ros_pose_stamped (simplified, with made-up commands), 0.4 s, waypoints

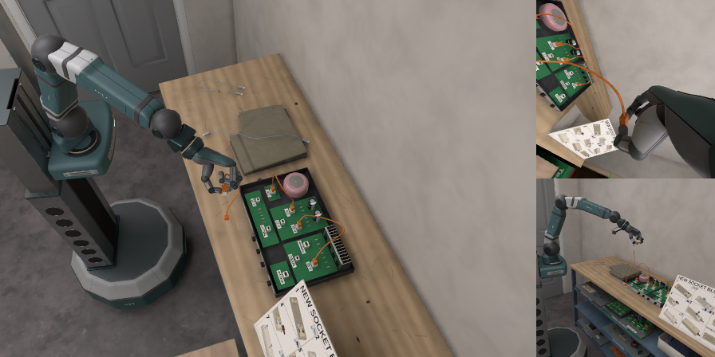R 549 -404 428, 6 -70 -71, 100 9 0, 5, tips 17 33 107, 19 60 107, 7 46 62. Base. Camera 584 -1014 1410, 7 55 -83, 99 -13 0
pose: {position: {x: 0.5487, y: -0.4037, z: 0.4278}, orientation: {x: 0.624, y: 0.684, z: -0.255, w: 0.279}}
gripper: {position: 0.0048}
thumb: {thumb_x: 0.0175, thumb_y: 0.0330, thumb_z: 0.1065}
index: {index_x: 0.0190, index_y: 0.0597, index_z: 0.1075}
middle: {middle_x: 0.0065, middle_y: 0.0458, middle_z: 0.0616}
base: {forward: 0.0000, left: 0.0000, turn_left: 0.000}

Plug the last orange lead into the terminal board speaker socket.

pose: {position: {x: 0.5486, y: -0.4034, z: 0.4282}, orientation: {x: 0.624, y: 0.684, z: -0.255, w: 0.279}}
gripper: {position: 0.0000}
thumb: {thumb_x: 0.0192, thumb_y: 0.0420, thumb_z: 0.1009}
index: {index_x: 0.0199, index_y: 0.0524, index_z: 0.1043}
middle: {middle_x: 0.0066, middle_y: 0.0458, middle_z: 0.0615}
base: {forward: -0.0003, left: 0.0000, turn_left: 0.002}
